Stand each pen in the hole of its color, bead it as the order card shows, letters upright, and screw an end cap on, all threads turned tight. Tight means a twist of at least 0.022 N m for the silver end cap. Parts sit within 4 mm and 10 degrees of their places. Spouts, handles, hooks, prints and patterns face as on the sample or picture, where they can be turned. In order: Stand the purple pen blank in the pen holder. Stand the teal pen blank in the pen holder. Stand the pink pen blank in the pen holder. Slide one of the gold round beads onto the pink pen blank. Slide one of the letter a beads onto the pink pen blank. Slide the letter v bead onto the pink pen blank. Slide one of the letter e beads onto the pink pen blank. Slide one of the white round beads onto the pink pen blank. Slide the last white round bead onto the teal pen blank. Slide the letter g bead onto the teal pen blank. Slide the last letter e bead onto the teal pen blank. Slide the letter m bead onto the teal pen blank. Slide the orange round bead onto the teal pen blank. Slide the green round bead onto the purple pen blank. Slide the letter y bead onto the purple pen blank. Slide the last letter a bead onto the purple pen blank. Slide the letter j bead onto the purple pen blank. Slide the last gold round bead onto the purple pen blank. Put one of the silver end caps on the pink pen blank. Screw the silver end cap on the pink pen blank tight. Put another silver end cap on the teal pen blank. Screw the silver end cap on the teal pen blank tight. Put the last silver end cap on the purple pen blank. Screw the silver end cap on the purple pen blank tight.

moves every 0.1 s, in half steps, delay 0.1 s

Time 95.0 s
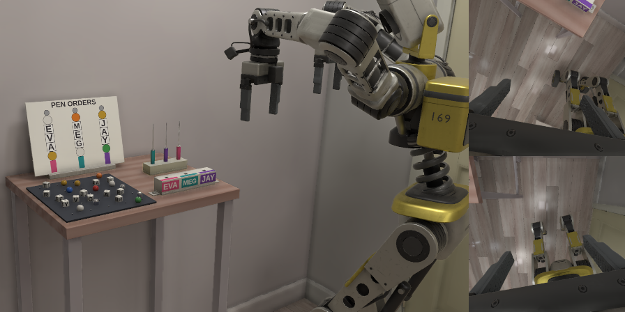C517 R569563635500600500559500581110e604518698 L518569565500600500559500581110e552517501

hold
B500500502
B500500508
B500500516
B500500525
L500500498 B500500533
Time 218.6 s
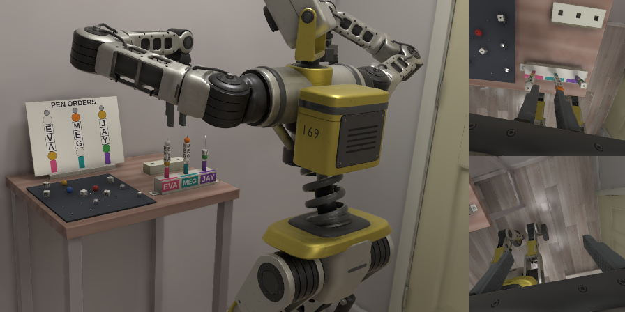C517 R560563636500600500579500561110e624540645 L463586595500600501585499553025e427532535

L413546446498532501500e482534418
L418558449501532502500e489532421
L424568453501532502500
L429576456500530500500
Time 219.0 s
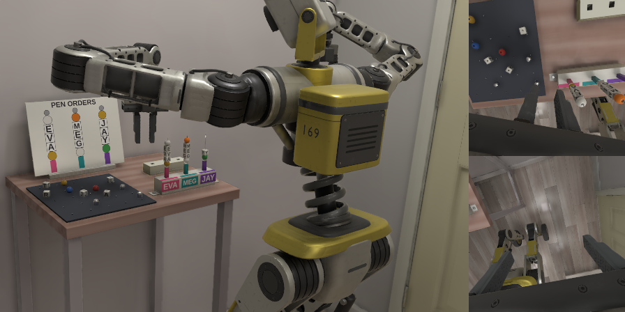C517 R560563636500600500579500561110e624540645 L445596584500600501595500532025e423540517

L431578455498530501500
L431576457499530503500
L442570464501526502500
L455560472500522500500
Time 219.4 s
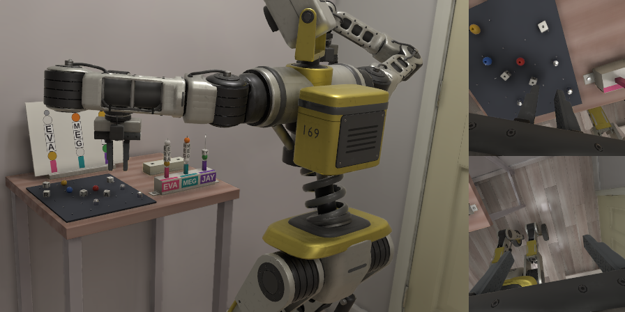C517 R560562636500600500579500561110e624540645 L430613575500600500599500510025e423548505

L474542483500516500500
L490524495
hold
L500502500
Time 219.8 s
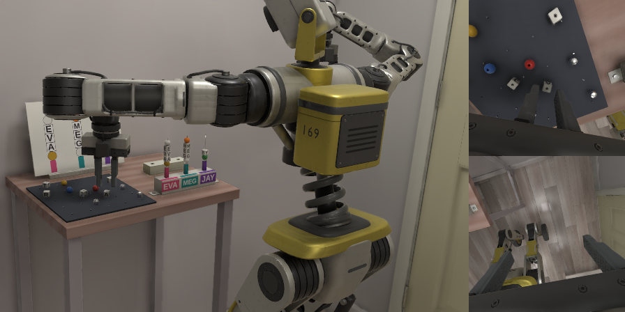C517 R560562636500600500579500561110e624540645 L425621572500600500600500501025e423551501

hold
hold
L500510500500502500500
L500522500
L500526500e498500507
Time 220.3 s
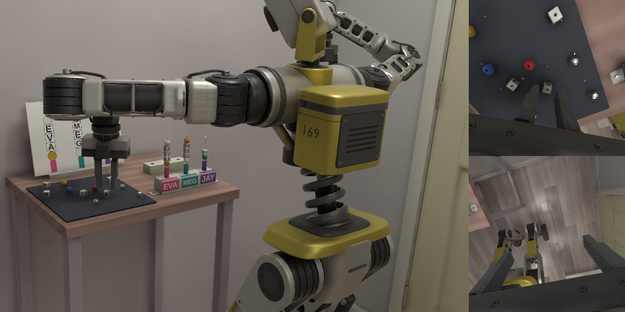C517 R560563636500600500579500561110e624540645 L425622572500600500600500500025e423551501

L501522502
hold
L500504500
hold
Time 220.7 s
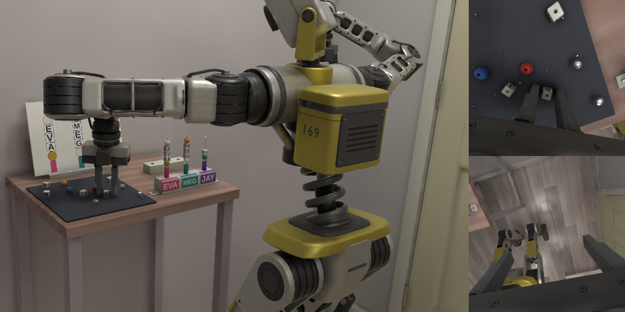C517 R560563636500600500579500561110e624540645 L425626572500600500600500500025e423552502

L499500498500500500475
hold
hold
hold
L500488500
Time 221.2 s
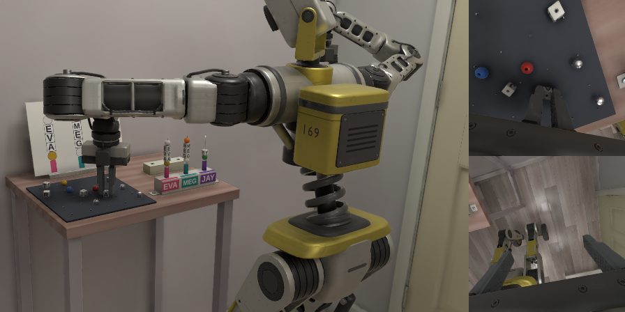C517 R560563636500600500579500561110e624540645 L425626572500600500600500500013e423552502

L501464502
L509438508500496500500
L524418515500488500500
L539414523500482500500
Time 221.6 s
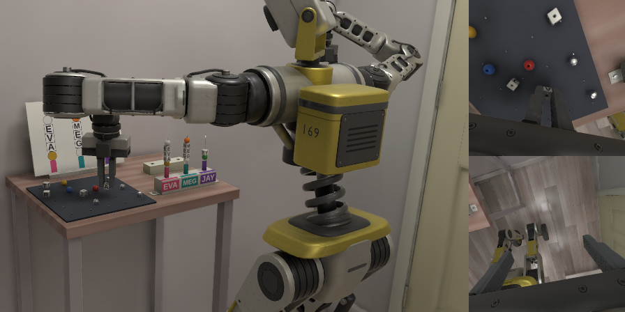C517 R560562636500600500579500561110e624540645 L426619572500600500600500501013e423550501

L552418531500476500500
L558424536497472499500e497466547
L561426539499472498500e499464555
L565430540500472500500e501462556
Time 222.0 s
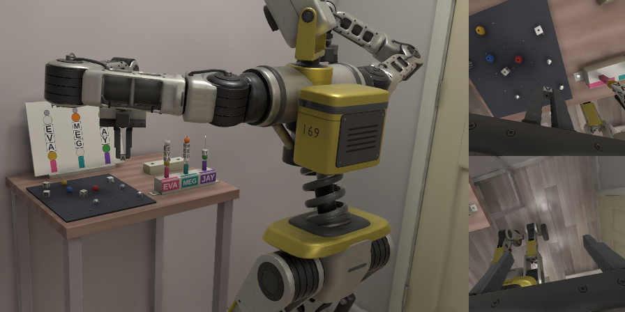C517 R560563636500600500579500561110e624540645 L436601578500600500598500518013e423544508

L571438542500470500500e505466566
L577452549500470500500e509464573
L581466554500470500500
L584478552500470500500
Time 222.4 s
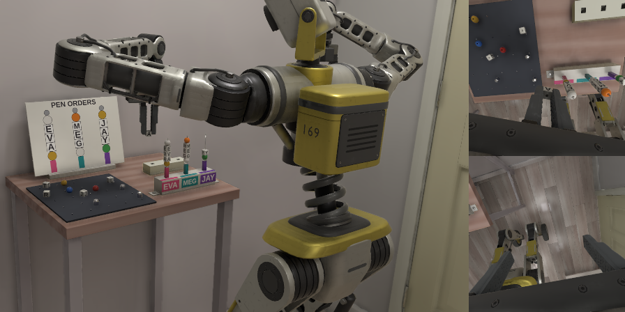C517 R560563636500600500579500561110e624540645 L451588588499600500592501539013e424536521

L587490554501470497500
L588498556501470497500
L588502556502472499500e539480586
L579502548502476499500e541478575
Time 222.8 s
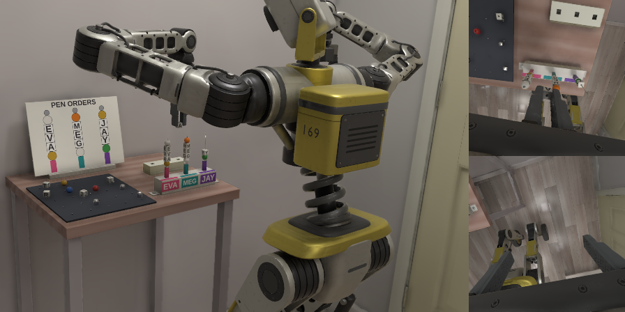C517 R560562636500600500579500561110e624540645 L469585599500600499581500558013e429532540

L563502538500480500500
L542502526500486500500
L524500515502492499500
L511500507502496499500
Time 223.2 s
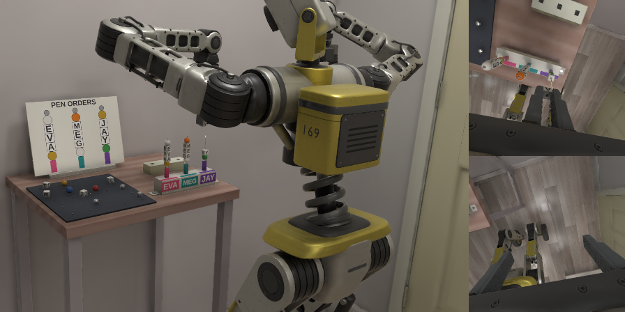C517 R560563636500600500579500561110e624540645 L483585608499600499572501569013e437528553

hold
hold
hold
L500514500
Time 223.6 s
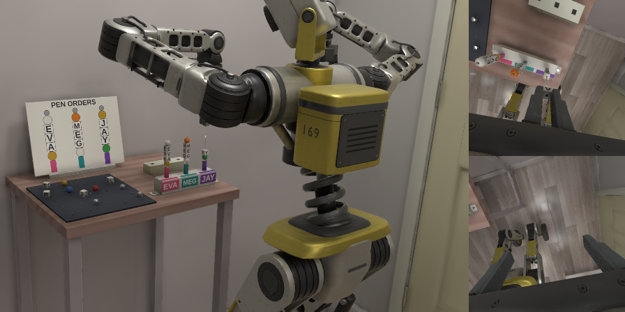C517 R560563636500600500579500561110e624540645 L485585609500600500571500571013e437528555

L500528500
L500530500
L500524500
L500526500
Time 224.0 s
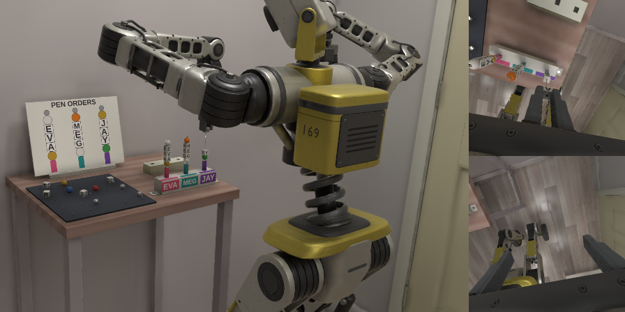C517 R560563636500600500579500561110e624540645 L485590609500600500571500571013e437530555

L500534500
L500542500
L500544500
L500536500
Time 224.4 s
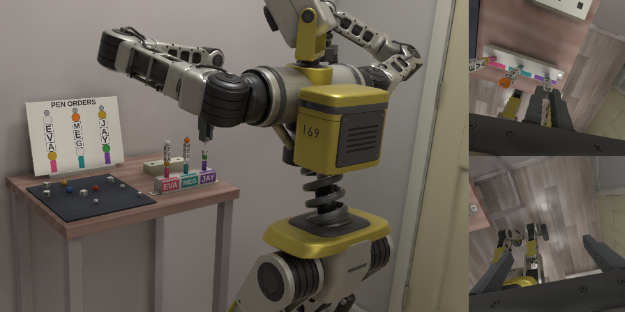C517 R560563636500600500579500561110e624540645 L485599609500600500571500571013e436535556

L500522500
L500510500
hold
hold
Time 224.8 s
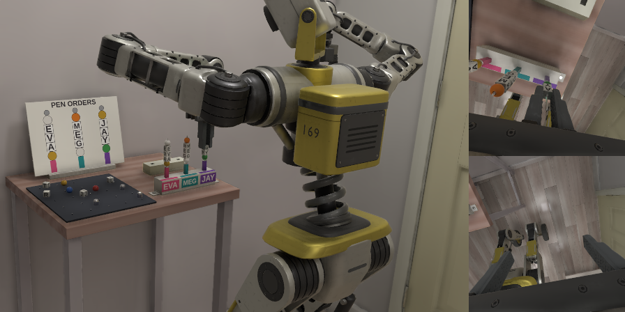C517 R560562636500600500579500561110e624540645 L485602609500600500571500571013e436537557

L500500500499500498512
hold
hold
hold
